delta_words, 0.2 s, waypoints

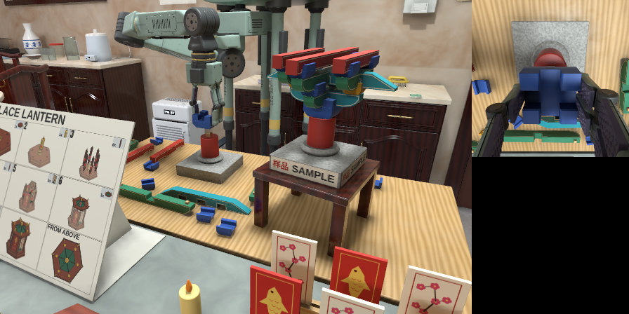R -87 249 883, 0 100 0, 90 0 -44, 57. Base. Camera 421, -1 39 92, 100 2 0

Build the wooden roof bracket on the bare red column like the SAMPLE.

R right 4 down 13 away 9 tipaway 0 close 9
